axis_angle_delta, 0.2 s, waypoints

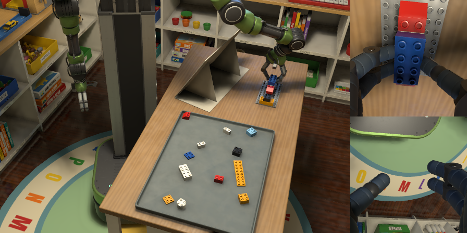R -78 -253 627, 38 8 -92, 90 19 39, 45, tips 0 -32 145, 12 30 147, -12 30 147. L 13 677 853, 1 4 -100, -39 -92 -4, 25, tips 0 21 144, 12 -22 146, -12 -22 146. Base. Camera 1592 122 1989, -76 4 -65, 5 100 1

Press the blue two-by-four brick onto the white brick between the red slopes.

right position: 0.0 0.0 0.0; rotation: 0.12 -0.91 -0.40 0.3; gripper: 4.5; thumb: 0.0 -0.1 0.0; index: 0.0 0.0 0.0; middle: 0.0 0.0 0.0
left position: 0.1 -0.2 -1.8; rotation: -0.38 -0.12 -0.92 0.5; gripper: 1.0; thumb: 0.0 -2.5 -1.1; index: 0.0 2.3 -0.9; middle: 0.0 2.3 -0.9
base: 0.0 0.0 0.0
